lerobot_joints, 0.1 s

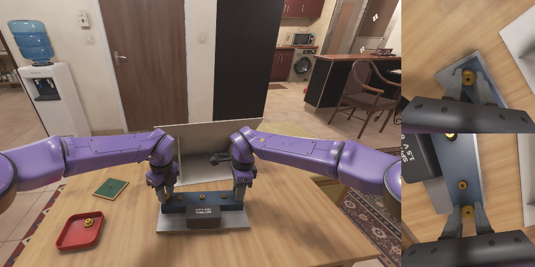R joints 117 22 55 77 95 89 -75, 570 -128 73, 0 0 -100, 100 4 0, 26. L joints 121 20 50 81 101 84 71, 556 121 72, -1 0 -100, 79 -61 0, 26. Torso joints 575. Base. Camera 126 0 568, 86 0 -50, 0 -100 0
{"right_j1.pos": 116.8, "right_j2.pos": 21.9, "right_j3.pos": 54.8, "right_j4.pos": 77.2, "right_j5.pos": 95.1, "right_j6.pos": 88.7, "right_j7.pos": -75.2, "right_grip.pos": 28, "left_j1.pos": 120.8, "left_j2.pos": 20.4, "left_j3.pos": 50.0, "left_j4.pos": 80.7, "left_j5.pos": 101.4, "left_j6.pos": 84.5, "left_j7.pos": 71.4, "left_grip.pos": 28, "t1.pos": 575.0, "forward.pos": 0.0, "left.pos": 0.0, "turn_left.pos": 0.0}

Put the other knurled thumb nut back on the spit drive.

{"right_j1.pos": 116.6, "right_j2.pos": 21.8, "right_j3.pos": 54.8, "right_j4.pos": 77.3, "right_j5.pos": 95.1, "right_j6.pos": 88.4, "right_j7.pos": -74.0, "right_grip.pos": 0, "left_j1.pos": 120.2, "left_j2.pos": 20.7, "left_j3.pos": 50.7, "left_j4.pos": 80.8, "left_j5.pos": 100.3, "left_j6.pos": 84.8, "left_j7.pos": 54.5, "left_grip.pos": 0, "t1.pos": 575.0, "forward.pos": -0.1, "left.pos": 0.0, "turn_left.pos": 0.0}
